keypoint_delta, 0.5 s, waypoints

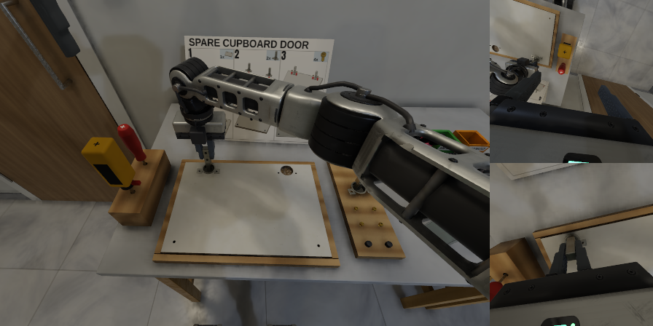R -102 403 372, 0 100 -1, 100 0 -2, 16. L -287 104 286, 0 100 0, -100 0 0, 110. Base. Head 0 50. Camera 1319, 0 76 64, 100 0 0

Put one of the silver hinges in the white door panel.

R501499499480500502516501502 L500500500500500500500500500 B500500500
